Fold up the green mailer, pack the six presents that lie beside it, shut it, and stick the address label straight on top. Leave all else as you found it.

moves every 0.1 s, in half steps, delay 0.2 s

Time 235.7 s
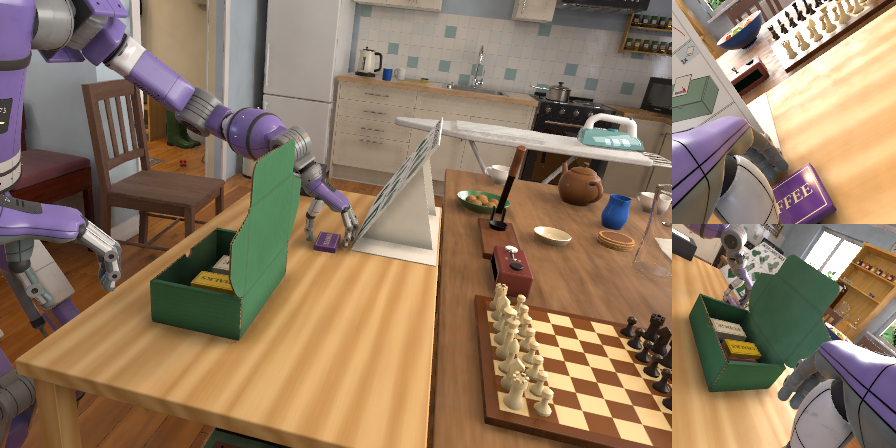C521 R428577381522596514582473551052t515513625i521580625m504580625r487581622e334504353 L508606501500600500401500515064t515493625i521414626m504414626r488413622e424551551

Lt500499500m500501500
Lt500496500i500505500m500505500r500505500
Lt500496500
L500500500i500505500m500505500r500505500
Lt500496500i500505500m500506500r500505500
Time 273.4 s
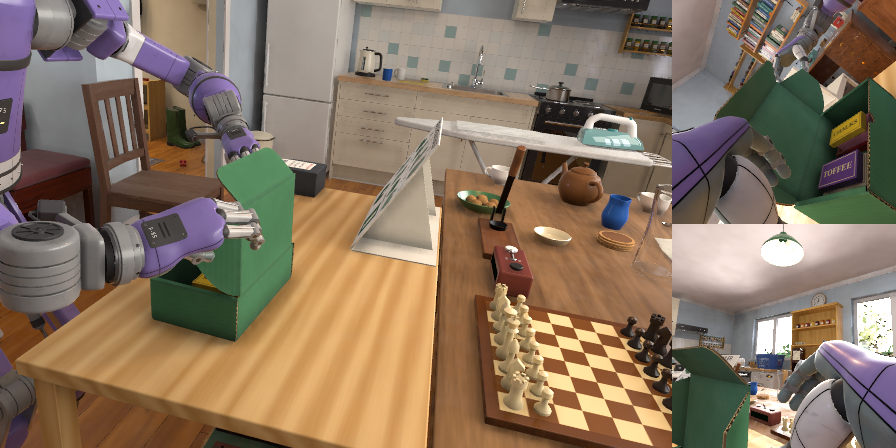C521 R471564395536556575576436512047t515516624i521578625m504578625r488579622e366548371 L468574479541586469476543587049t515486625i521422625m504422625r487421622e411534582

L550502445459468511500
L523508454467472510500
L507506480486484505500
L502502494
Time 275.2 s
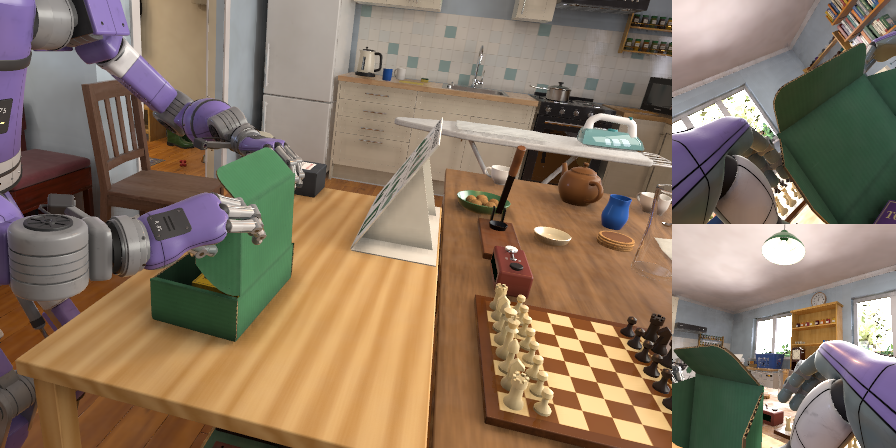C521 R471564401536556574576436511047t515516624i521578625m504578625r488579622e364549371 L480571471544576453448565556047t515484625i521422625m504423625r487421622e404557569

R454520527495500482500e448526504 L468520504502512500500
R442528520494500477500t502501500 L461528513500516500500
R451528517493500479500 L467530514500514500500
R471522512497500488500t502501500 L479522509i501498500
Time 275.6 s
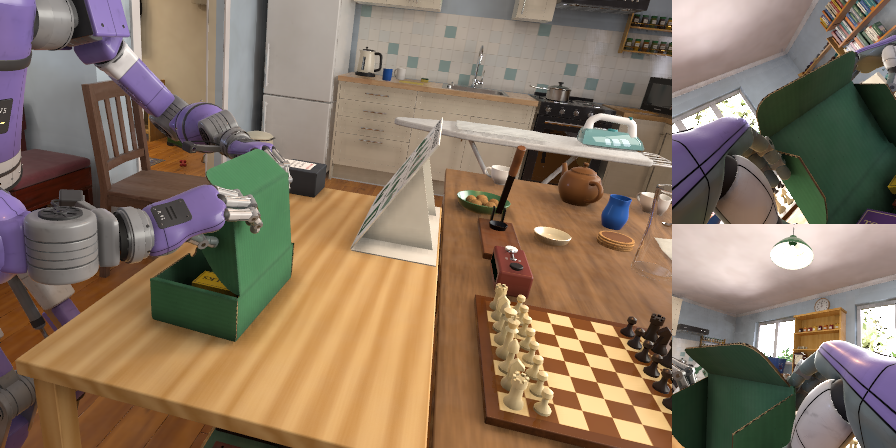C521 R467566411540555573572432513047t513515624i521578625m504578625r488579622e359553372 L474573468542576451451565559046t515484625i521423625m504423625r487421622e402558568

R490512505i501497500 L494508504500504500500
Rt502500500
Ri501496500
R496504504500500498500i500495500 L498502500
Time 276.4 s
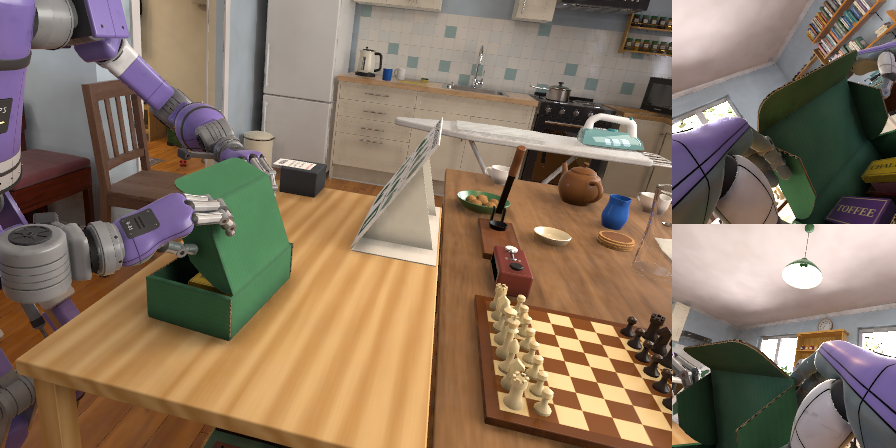C521 R459571413546552571563424514048t515516624i521580625m504578625r488579622e350559376 L468578470538576447456565562046t515484625i521423625m504423625r487421622e401554574

R488518495466464504500t502500501i500493500 L488534505500510500500i501497500
R492516495470472506500 L490534503502510500500
R494512498472478506500t501501500 L492522503
R496508498476482504500t499501499 Li501498499
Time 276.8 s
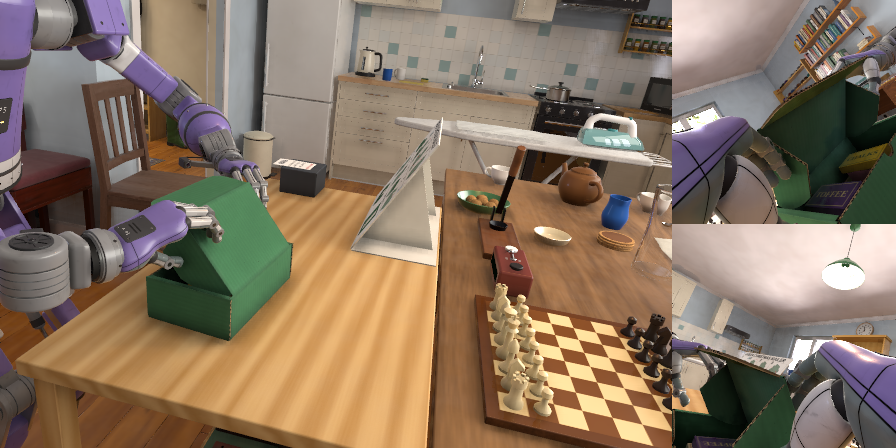C521 R454576414534563570556427538048t516515624i521579626m504578625r488579622e354557375 L465584472533576444462565566047t515484625i521423626m504423625r487421622e403549577

R496506498486488503500
R498504498494494502500t499500500i499495499
hold
hold
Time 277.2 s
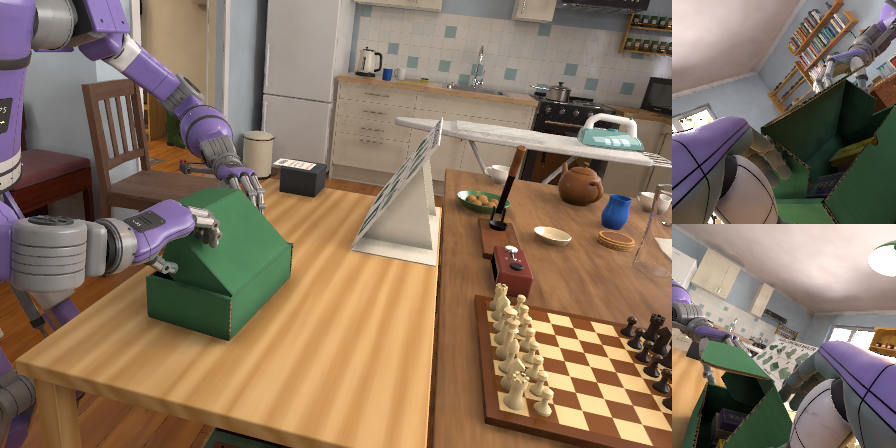C521 R453578413523575562552436557046t516516624i521578626m504578625r488579622e359552372 L463587472531576443464565567047t515484625i521423625m504423625r487421622e404548577

L500500498i500497501
R500502500500502500500 L500500500
R500500500506504500500 L503498508
R500498498510508501500 L505488520500502500500i500497500
L498452524502510498500
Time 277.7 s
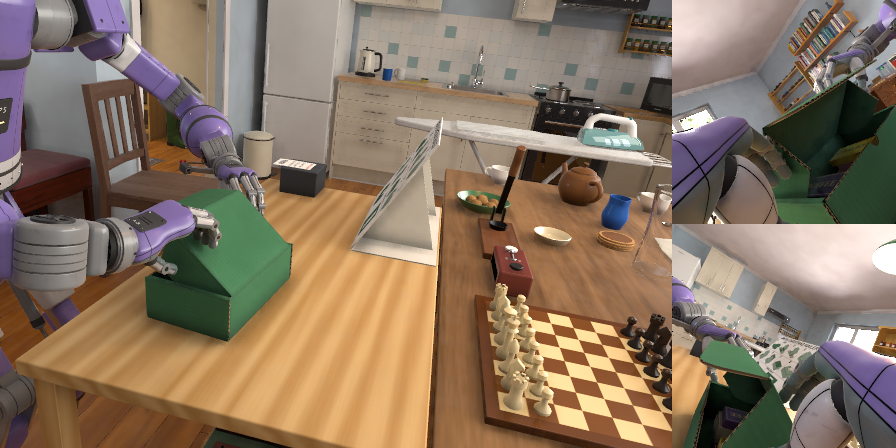C521 R453578413523575562552437558046t515516624i521577625m504578625r488579622e359552372 L464587472531576443464565567047t515484625i521422625m504423625r487421622e404547577

Ri500497500 L486416523506516496500i500499500
L471412510510518497500i500502500
Ri501499500 L458424495510518497500
L450432474508520497500
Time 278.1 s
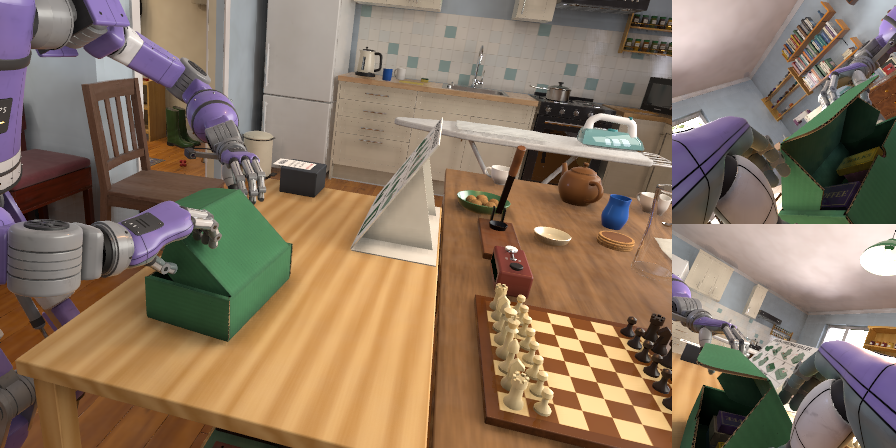C521 R453578413525573564554435553045t515516624i521575625m504578625r488579622e358553372 L463577476529577443469564571048t515484625i521420625m504423625r487421622e408534583

Ri501500500 L442444448510522497500i500501500
L437458425512526495500
Ri500501500 L434474411512528495500
L436494409512526495500
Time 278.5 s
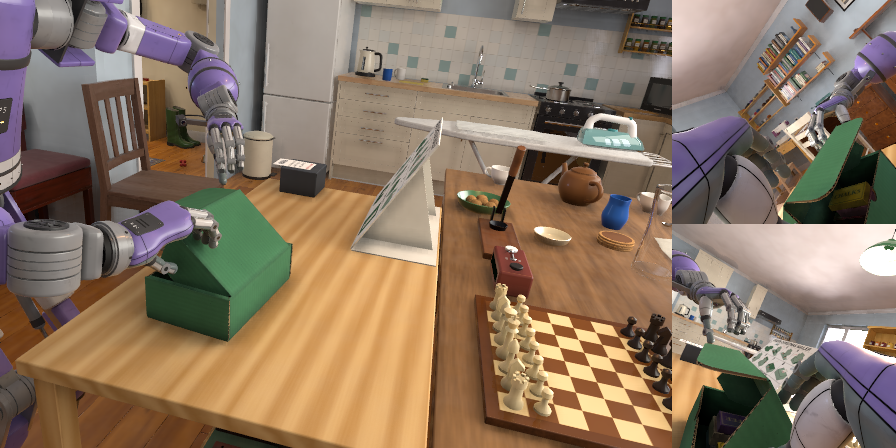C521 R453578413525573564554435553045t515516624i521575625m504578625r488579622e358553372 L452563471523580445481559578047t515484625i521422626m504423625r487421622e414519584

L440516408510526495500
R500498502506504498500i500501500 L452534408510526495500
R504496502516514497500 L470550408512526495500
R508496503524522496500 L485544427510522495500
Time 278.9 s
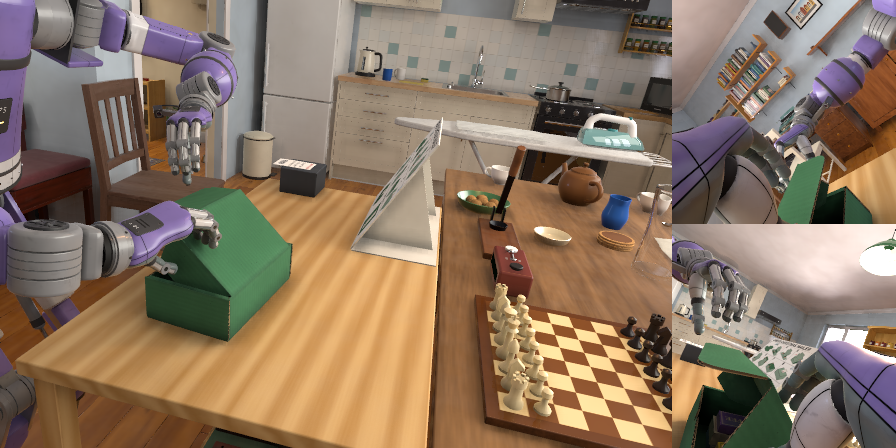C521 R453578413525573564554435553046t515516624i521577625m504578625r488579622e358553372 L439562452516584449500552585047t515484625i521422626m504423625r487421622e428520571

R510496501526524494500 L495524464504512496500
R514490497528524504500 L499506492m500499500
R525478486526520526500e499488488 L500500502
R534472474527518544500
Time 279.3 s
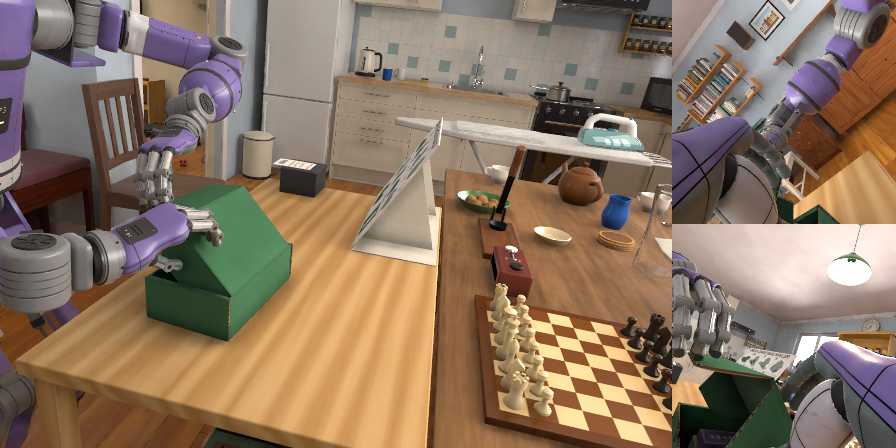C521 R455576413536561570558426535047t515516624i521578625m504578625r488579622e353558376 L434570438511587453515546588047t515484625i521422626m504423625r487421622e438520553

R534474466529516550500
R530480470529516550500
R529486480529516550500
R534494494527516550500
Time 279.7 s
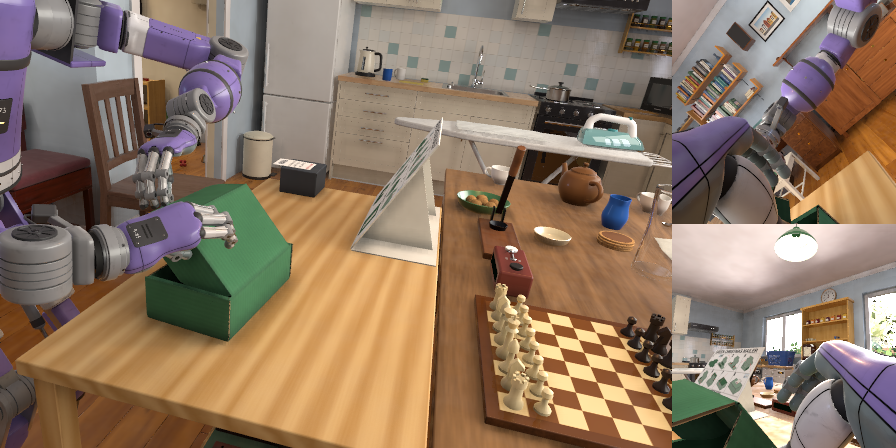C521 R460571409530556577579440512047t515516625i521578625m504578625r488579622e355554372 L434570438511587452515546588048t515484625i521422626m504422625r487421622e438520553

R541504513527516550500 Lm500501501
R542514527529516550500e544470495
R540524529529516550500 Lm500501500
R535532518527516550500
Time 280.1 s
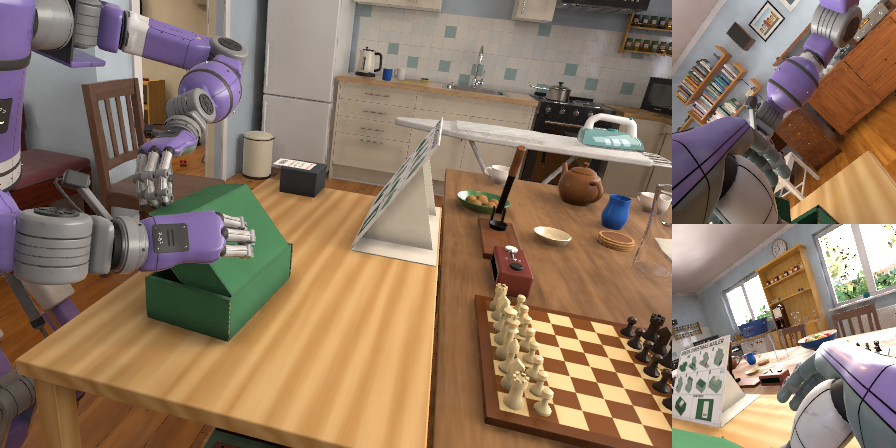C521 R467570408520548585596473493047t515516625i521578625m504578625r488579622e362547369 L434570438512587452515546588048t515484625i521422626m504422625r487421622e438520554

R526536504527514550500
R516538497527516550500
R504542496527516550500
R498536498521512542500
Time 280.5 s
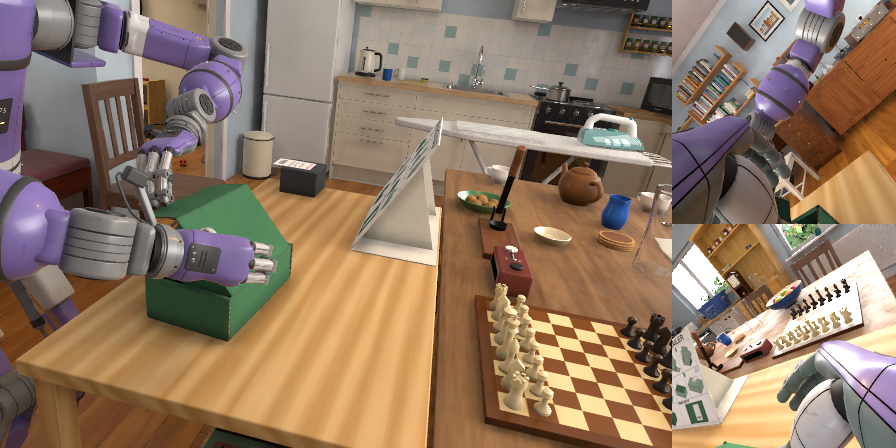C521 R474575412513536592597513481047t515516625i521578625m504578625r488579622e371542370 L434570438512587452515546588047t515484625i521422626m504422625r487421622e438520554

R498520500512506523500
R500504500
hold
hold
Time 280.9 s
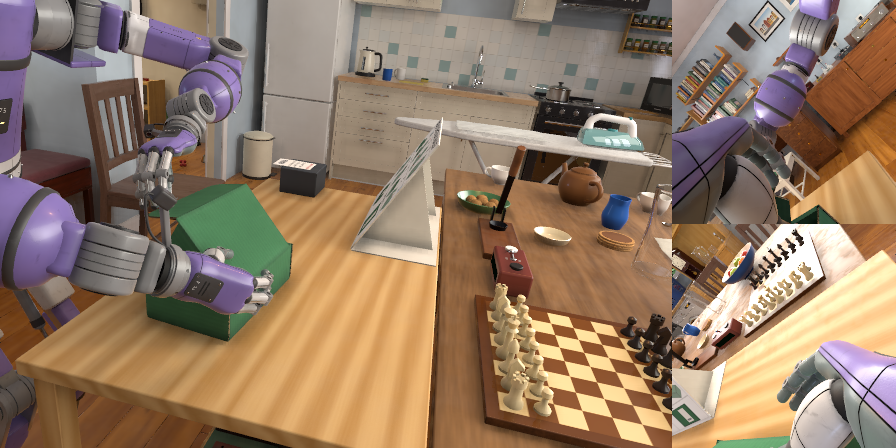C521 R475582412513525596588542477047t515516625i521578625m504578625r488579622e375541371 L434570438512587452515546588047t515484625i521422626m504422625r487421622e438520554

R492498501 L502506500
R486496505 L502514500
R486496505 L502530500
R492498503500502500500 L500540500
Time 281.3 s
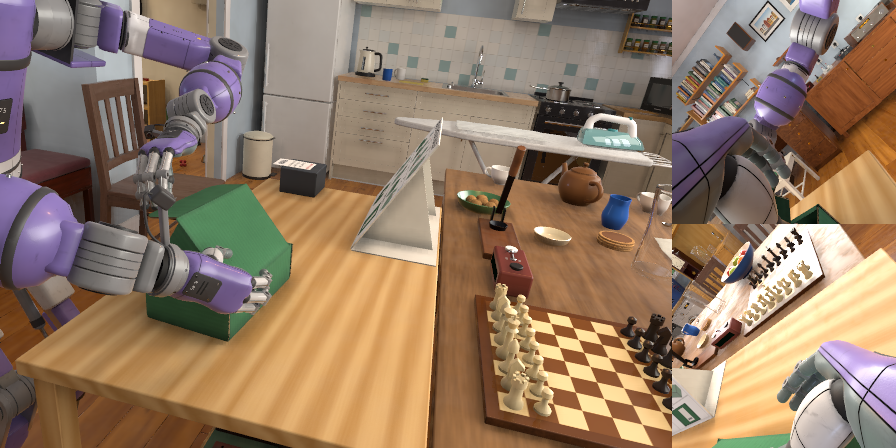C521 R474582412513525596588543477047t515516625i521578625m504578625r488579622e374541371 L435571438512587452515546587047t515484625i521422626m504422625r487421622e438521553

R496502502 L504544498
R496504502 L510542497r500501500
R498504500 L519538493
R498506500e502496500 L527532492r500501500
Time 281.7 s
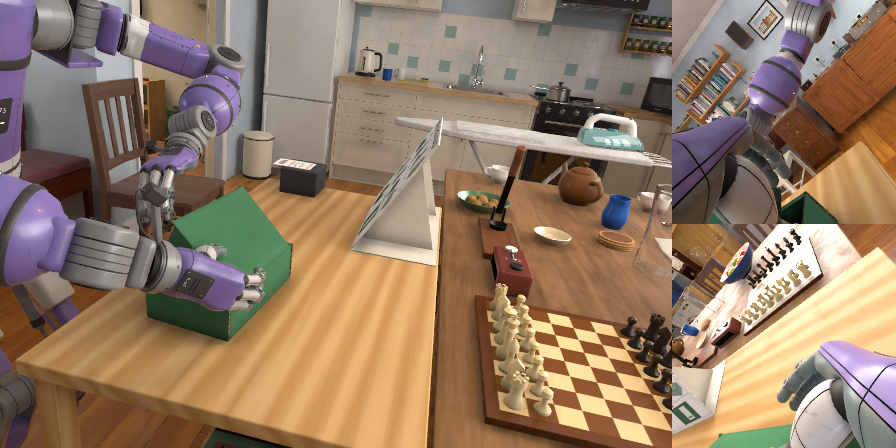C521 R472581413514525596587543476047t515516625i521578625m504578625r488579622e372541369 L435578438512587452515546587047t515484625i521422626m504423625r487421622e437525553

R498508502 L531524490
R500512502 L529516490
R500524500 L514520495
R500530500 L502526500
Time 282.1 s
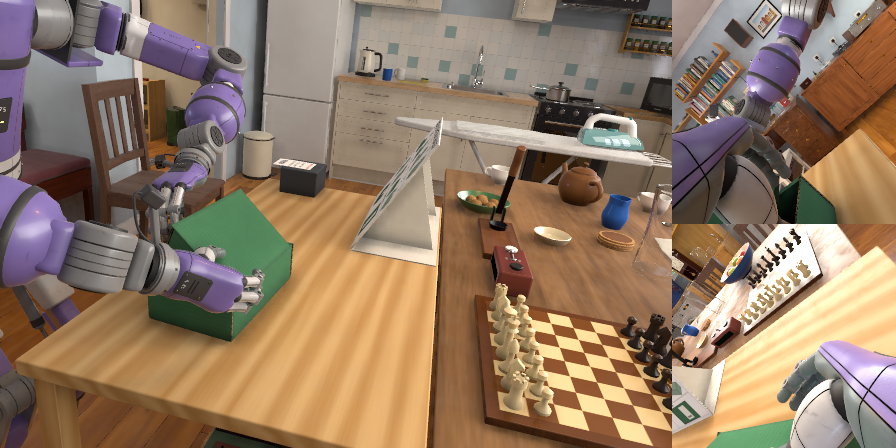C521 R472582413514525596587542476047t515516625i521578625m504578625r488579622e371540369 L440584436511587452515547587047t515484625i521422626m504423625r488421622e438526549

R500530500t497500500r499498500 L494528504
R500528502 L490528503r499501500
R498528502t493501499 L490526503
R498526500t492503499 L492518503
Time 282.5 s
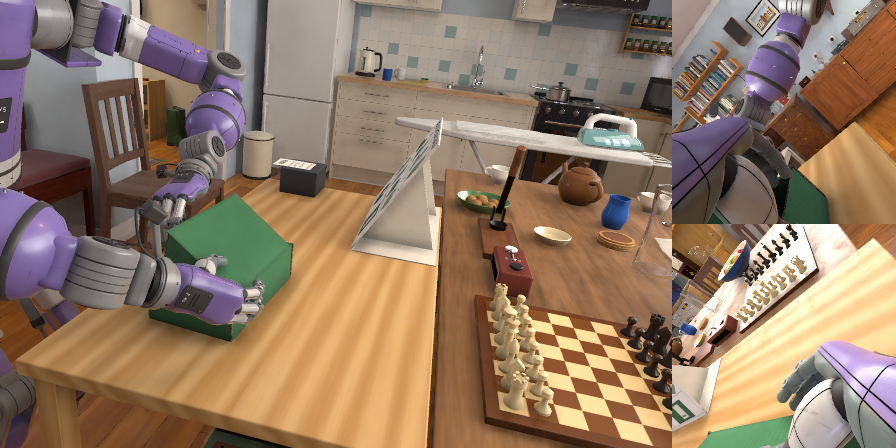C521 R472587413514525596587543476048t520514625i521578625m504578625r487579622e372543371 L440589436511587452515546587047t515484625i521422626m504423625r488421622e437528548

R500524500t492503499i500499500r500499500 L494510504
R498524500t493510500i500496500m500498500 L494504504
R498522500t494519498i500492499m500496499r500498500 L496500502
R498520500t494528496i499489498m500494499r500497500 L494498502r499499500
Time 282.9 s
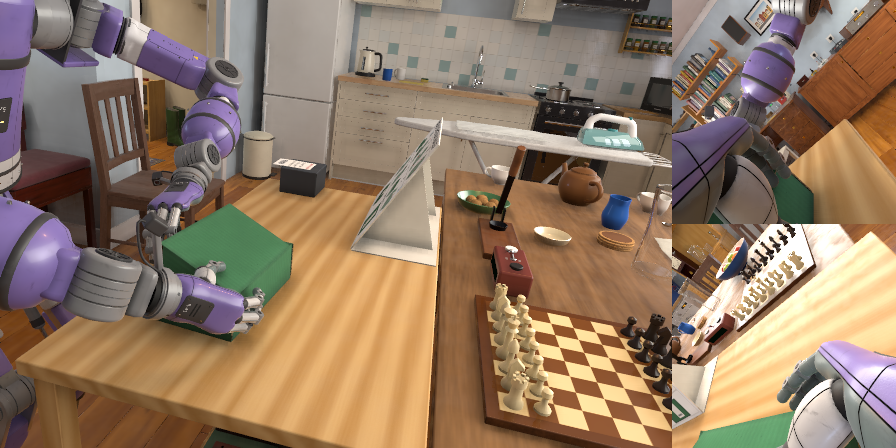C521 R472591413514524596587543477053t522510624i521577625m504578625r487579622e373545373 L437593437511587452515546588047t515484625i521422626m504423625r488423621e435533549

Rt493523496i499493498 L490498503r499498500
Rt491511498i499500500m500499500 L486496503
Rt490501500i500505501m500502501r500499500 L490496501
Rt490498501i501506502m500503501
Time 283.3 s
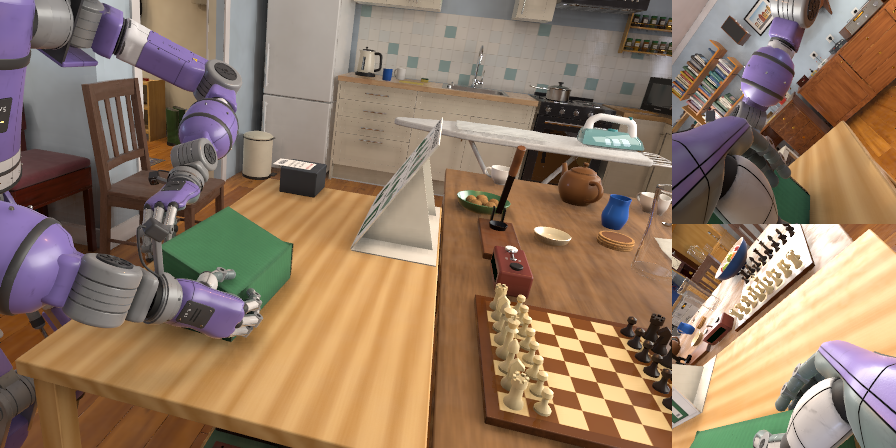C521 R472592413514524596587543477028t526526623i520566623m504572624r488577622e374546374 L435593438512587452515546588047t515484625i521422626m504423625r487422621e434534550

R496512502t489496501i501505501m500503501r500501500
Rt489495501i500504500
Rt489494501i500503500m500502500 L498494502502500500500
Rt489492501m500501500r500499500 L491472507512502503500r501500500
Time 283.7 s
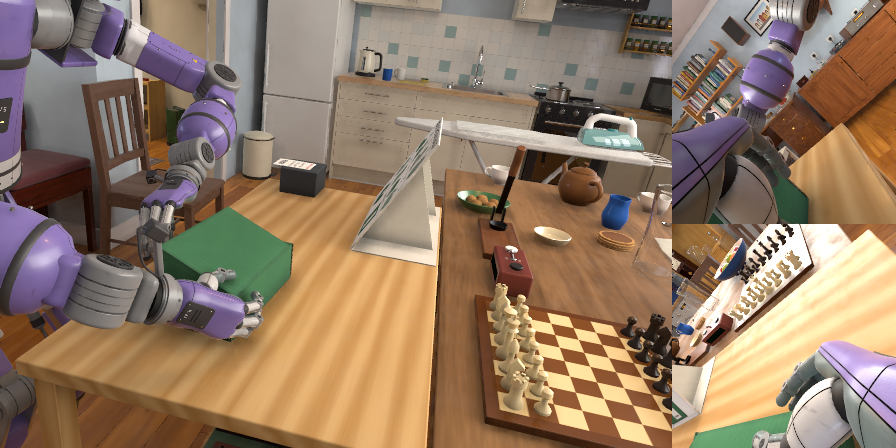C521 R473592413514524596587543476034t527525623i521573625m504575625r488577622e374546374 L435592438512587452515546588047t515484625i521422626m504423625r487422621e434535551

Rt490492500i500503500m500502500r500501500 L487448513524502504500
Rt489494500r500501500 L505436516530502504500e544376477
Rt488496500r500501500 L525440518530500506500e541350463
Rt487499500 L535456514524500504500e525366460
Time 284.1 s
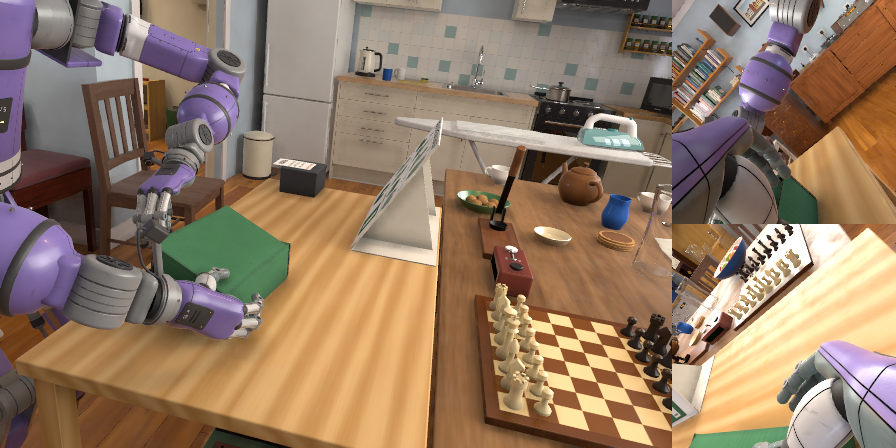C521 R472593413514525596587543476047t524515624i521577625m504577625r488578622e373547374 L433585440510592462515536592047t515484625i521422626m504423625r488422621e437527550

Rt486501499 L529472510518500503500e513392459
Rt484502499 L526482508514500503500e505400450
Rt484502499 L528484508514500501500e499414454
Rt482503499 L534478504516500501500e496446474
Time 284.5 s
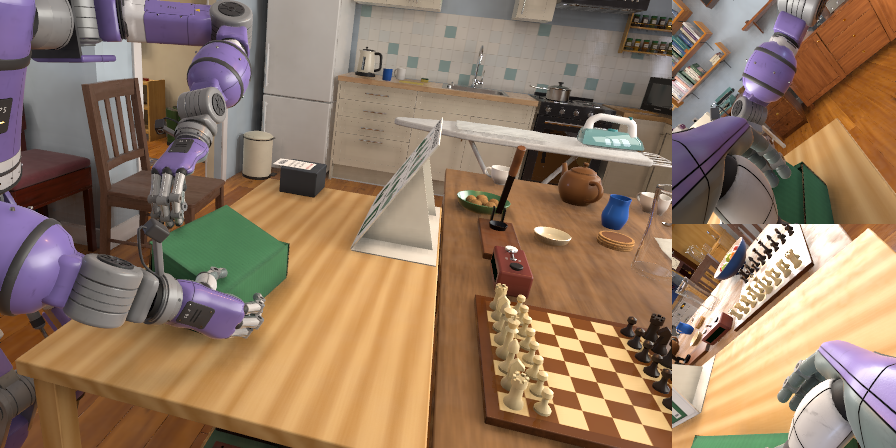C521 R472593413514524596587543476050t521512624i521578625m504578625r488578622e374546374 L439578444507597477514522597047t515484625i521422626m504423625r488422621e443501543

Rt482504498 L546484507524500504500e500502502
Rt482504498 L559486512530502506500e506532502
Rt482505498e498506496 L563502516534502506500
Rt481506498 L553514512534500506500
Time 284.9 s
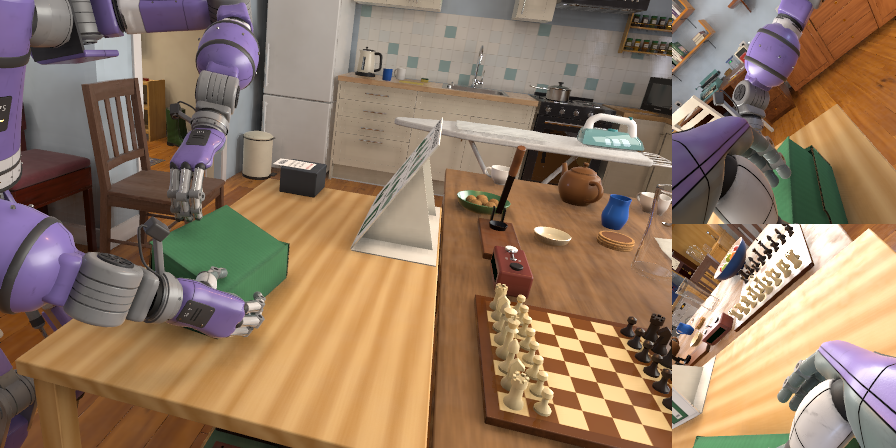C521 R472592413514524596587543476049t519513625i521578625m504578625r488578622e374546375 L448574446505599491514508599047t515485625i521422626m504423625r488422621e443491538

L536518505522500504500
L512530503
Rt487505497 L502526500
Rt488506497 L500524498
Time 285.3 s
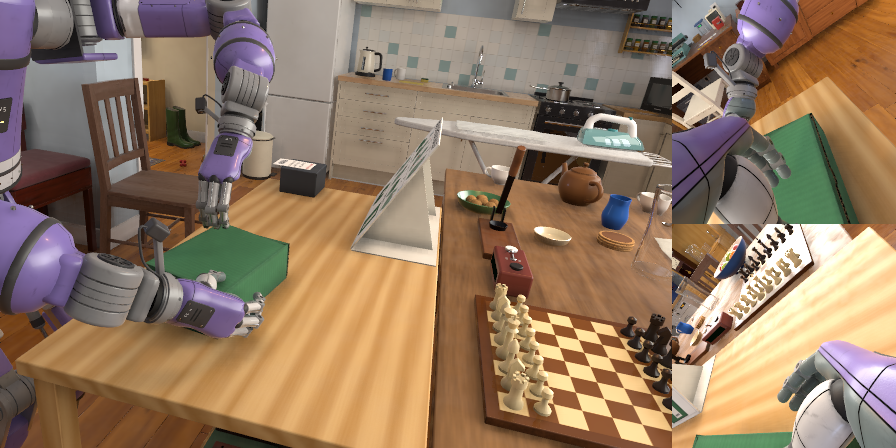C521 R472592413514524596587543477049t513514625i521578625m504578625r488578622e374546374 L457577449501600510514490598047t515485625i521422626m504423625r488422621e444495533

L500516498
Rt489506498
hold
Rt489507498
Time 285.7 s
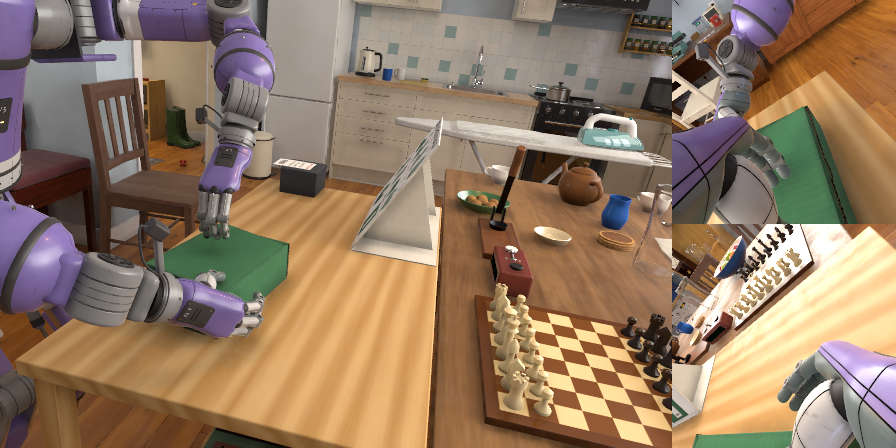C521 R472592414514524596587543477048t513514624i521578625m504578625r488578622e374546374 L457581449501600510514490599047t515485625i521422626m504423625r488422621e444498532

Rt490507498
hold
Rt490507499 L502502500
hold
Rt491508498
Rt491508498 L502500498
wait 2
Rt491508498 L488518503500506500500
L477532508500512500500
Rt492508498 L481534507500510500500
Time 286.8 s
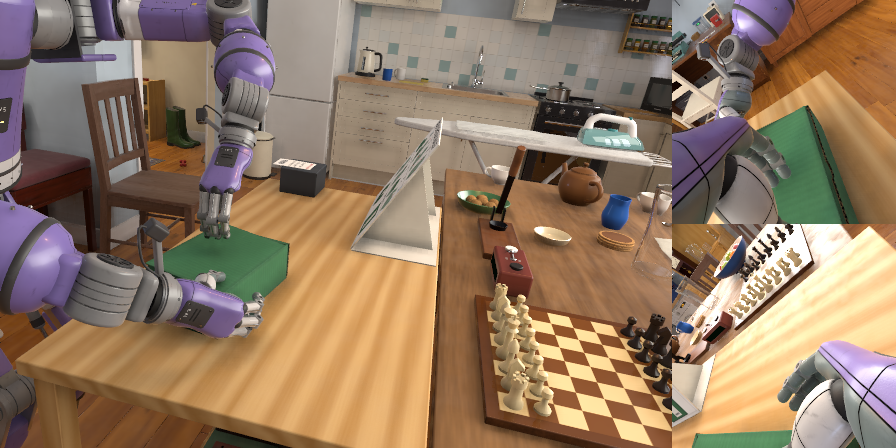C521 R472592414514524596587543477048t514515624i521578625m504578625r488578622e374546374 L457581449501600509514490599047t515485625i521422626m504423625r488422621e444498532

R500506496t492505498i500503500m500503500r500503500 L494526502
R502492494 L500522500
R507478492t493503499 L500514500
R506480494 L500508500
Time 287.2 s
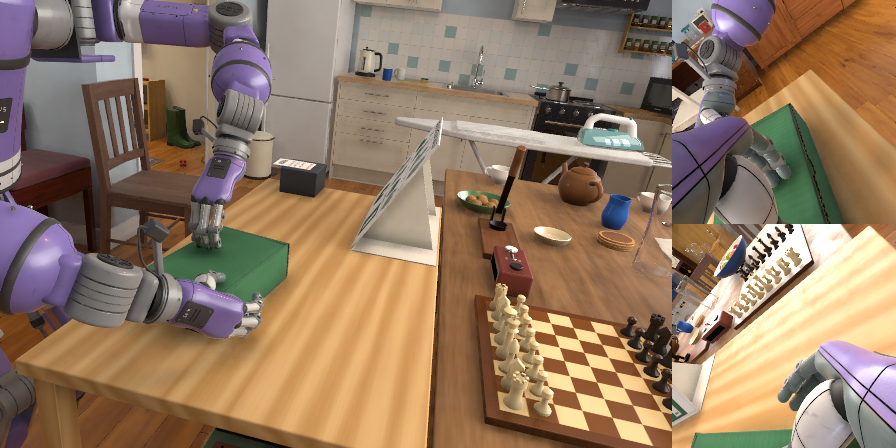C521 R472593414513525596587543477048t513516624i521579625m504579625r488579622e374546374 L454587450502600509520491598047t515485625i521422625m504423625r488422621e445502532

Rt503497501 Lm500499500
Rt507495501
Rt507495501
R500498498498496498500 L500500502i499499500
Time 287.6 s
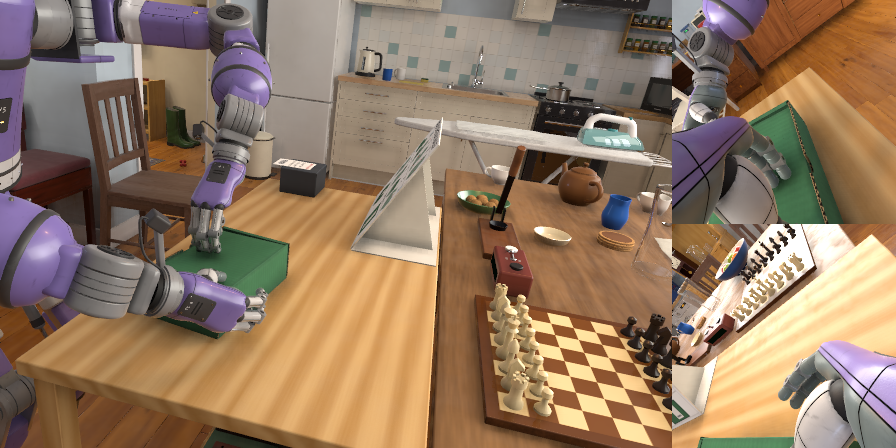C521 R473590413514525596587543476047t507518623i521581625m504581625r488581622e374545373 L454588450502600509520491598046t515485625i521423625m504423625r488422621e445503532

R502484496485482489500t502498500 L500484502502500500500m500498501
R502470494471466482500t501499500 L504466504498500498500t500497500i500503500m500502501r500502500
R497466492465458478500 L513466521481490491500t500494500i500505500m500505500r500505500e490472553
R487472491466458476500 L523480542463480481500i500505500m500506500e482484591
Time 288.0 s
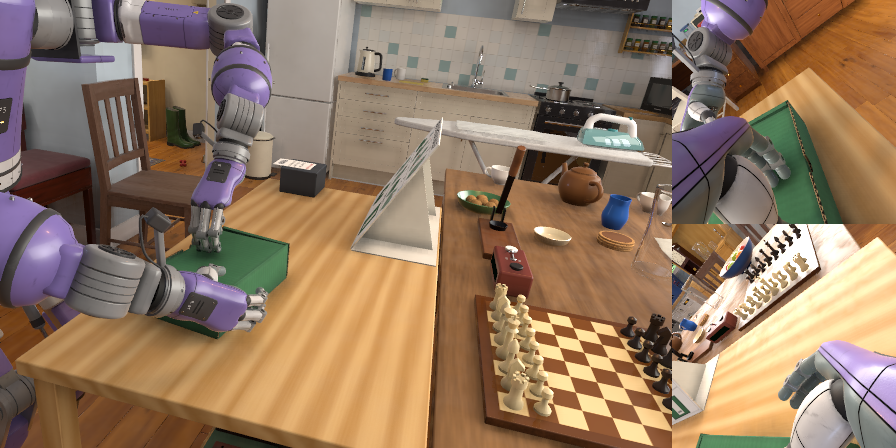C521 R473589412509529595590539479052t514513624i521581625m504581625r488581622e375544373 L454587450502600509520490597048t515485625i521422625m504422625r488422621e445503532

R482478495467460478500 L523488550457478479500t500495500i500505500m500506500r500505500e475506602
R480482495469464480500 L519490545457480481500t500496499i500502499m500502499r500504500e466534606
R480482493471466480500t500503500i500499500m500499500r500497500 L517490539459482481500t500489498i500506499m500504499e454570609
R480484493473466482500t501510499i500495500m500497499 L519494539459482481500t500498499i500501500m500502499e438602606
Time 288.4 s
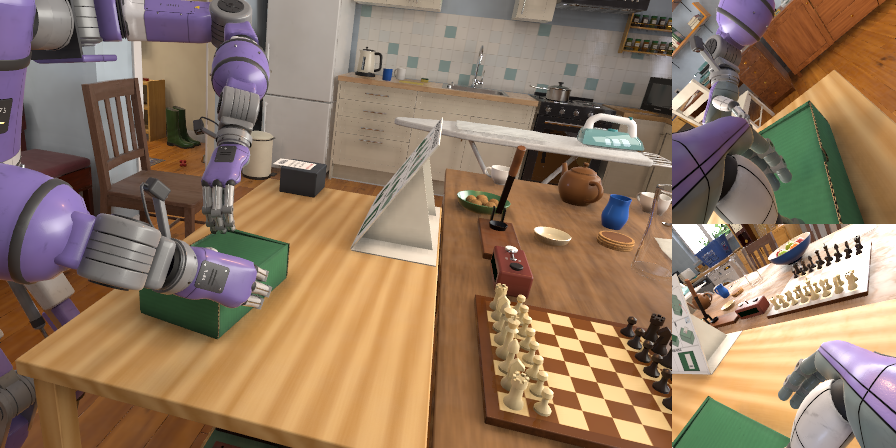C521 R470584410489552585598520500053t515513624i521581625m504581625r488581622e379539372 L458582457513599489509510599036t515479625i521428625m504428626r488427621e441500548

R480486495471464482500t500503500i500499500m500499500 L521496542459480481500t500493499i500504500m500503500
R482486497473466482500t501510499i500494500m500496500 L521494542463480481500t500505501i500498501m500499501
R482490497477472484500t500497500i500500501m500499500 L519496537467484484500
R484490495477472484500 L520498533467484484500
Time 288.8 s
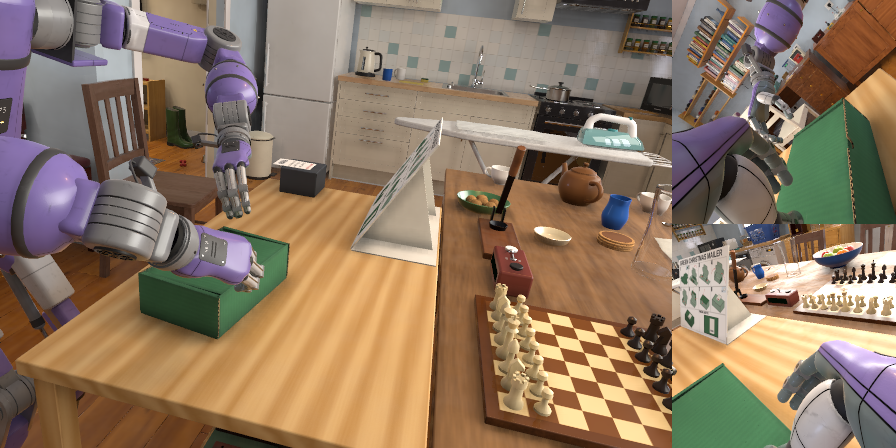C521 R465580408479571568597508523044t515519624i521578625m504579625r488579622e380534371 L462579464530588463499538592025t515472623i521432625m504432625r488430621e429518569

R482490497477472486500t499494501i500502500m500501500 L520498531469484484500
R482492497477472486500e499480490 L520500535469482484500
R482490497477472484500e497478488 L520498535467482482500
R478492496473466482500 L519500539461480481500
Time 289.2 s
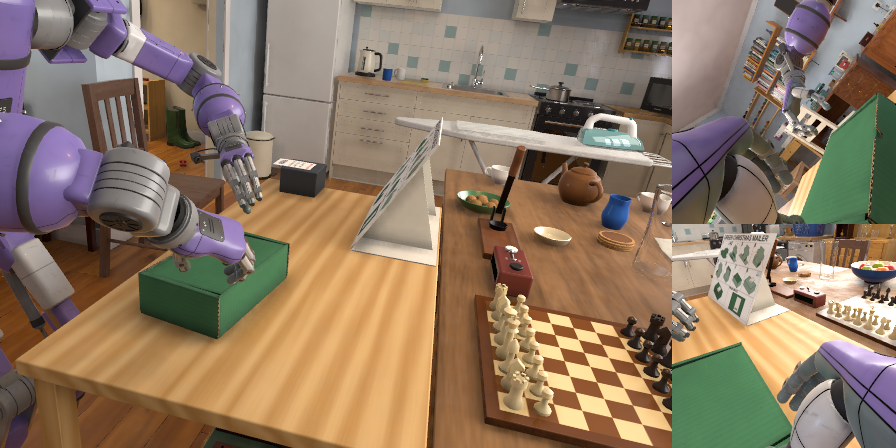C521 R461579407475583549591503542046t515517624i521577626m504578625r488578622e379531369 L466578470544574449495559581031t515476624i521430626m504430626r488430621e414535578

R474490496469462478500 L519500545455476479500t500497500i500503500m500503500r499502500
R474490496467460478500 L516504561459472481500t500495500i500506500m500506500r499504500
R472492496465458478500 L510508579465472486500t500495500i500506500r500505500
R476498502465458478500 L499510598474472492500t500498499i500502499m500501499r500504500
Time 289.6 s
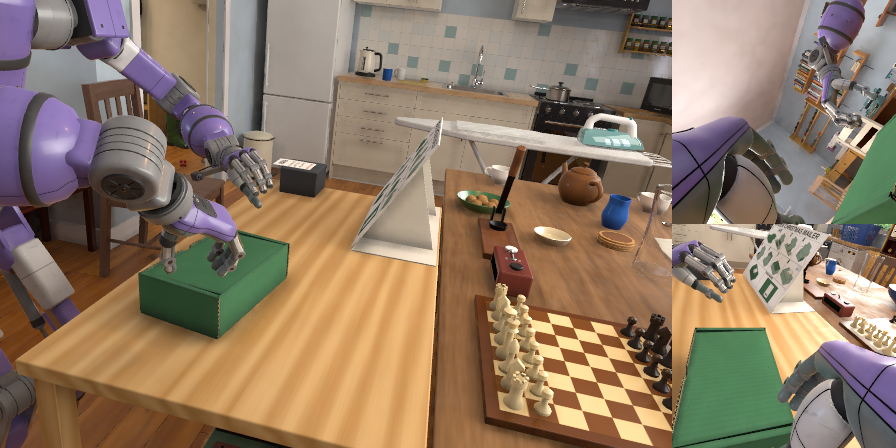C521 R457578405478594526578501562047t515515625i521578625m504578625r488578622e377527366 L470576478560551438495579561030t515476624i521430626m504431626r488430621e399549580

R481504507465458478500 L488514611484472499500t500491498i500505499m500503499
R491502507479472486500 L488512579494482502500t499500500i500501500m500501500
R498500504492490495500 L498508534498492502500t500494499i500505499m500503499
Lt501488496i500508497m500504498
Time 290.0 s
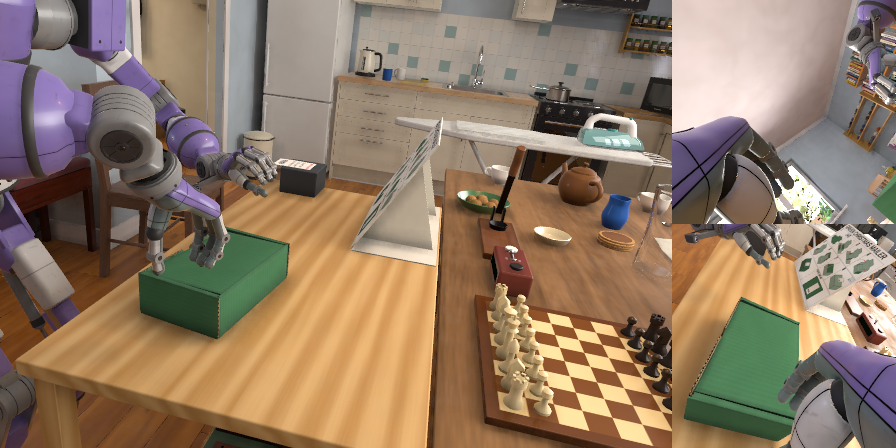C521 R453577404492600496557508582047t515515625i521578625m504578625r488578622e375524364 L470576498574535443491590543019t516470623i521436625m504436625r487435621e385552583

R500502498500500500500 Lt500502501i500498501m500499501
hold
Li500494502m500497501
hold
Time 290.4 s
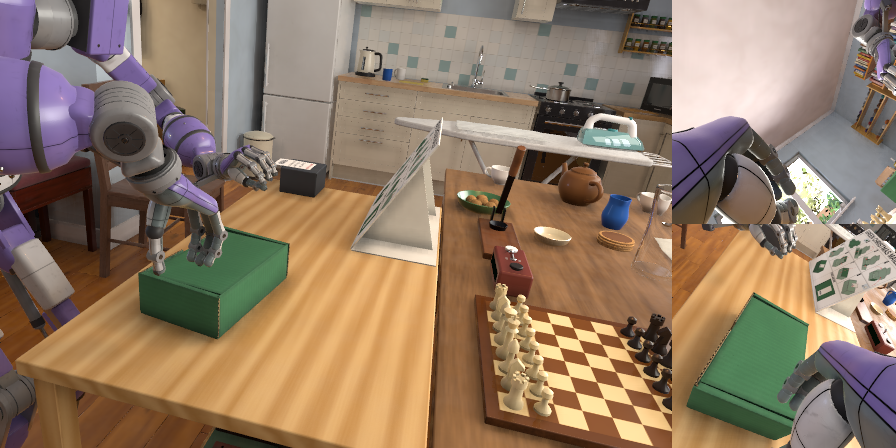C521 R452577404495600492553509584047t515515625i521578625m504578625r488578622e375524364 L470577502576535445489590542006t516462622i521442624m504439624r487436621e383551585

hold
L498502502
hold
hold
